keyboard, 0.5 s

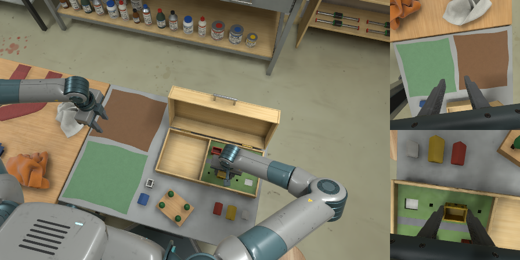R 132 1213 314, 0 100 -1, -96 0 27, 55. L -375 1011 470, 0 100 0, 25 0 97, 49. Base. Camera 1265, 0 92 40, 100 0 0

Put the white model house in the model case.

R> a1 r20 z13
